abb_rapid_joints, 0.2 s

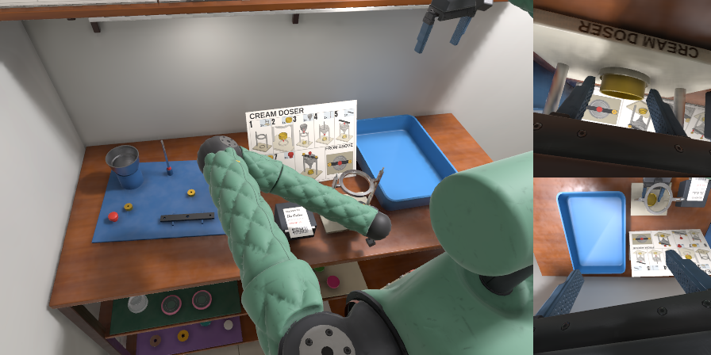R joints 129 65 -93 113 -61 113 -126, 584 -378 599, 0 0 -100, 0 100 0, 110. L joints 85 1 -120 121 23 -91 121, 530 -215 37, 75 -19 -64, 25 97 0, 70. Torso joints 715. Base. Camera 16 380 1004, 59 -30 -75, -41 -91 4
T_ROB_R: MoveAbsJ [128.5,65.1,-92.5,113.2,-61.3,112.5,-126.5], vmax, fine, tool0;
T_ROB_R: g_MoveTo 110.0;
T_ROB_L: MoveAbsJ [85.0,0.8,-120.2,121.2,22.7,-91.3,121.1], vmax, fine, tool0;
T_ROB_L: g_MoveTo 69.5;
Set_torso [714.7];
Set_base [0.0,0.0,0.0];

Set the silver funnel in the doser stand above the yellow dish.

T_ROB_R: MoveAbsJ [128.5,65.1,-92.6,113.3,-61.4,112.5,-126.4], vmax, fine, tool0;
T_ROB_L: MoveAbsJ [85.5,0.8,-119.9,121.7,23.7,-91.2,121.2], vmax, fine, tool0;
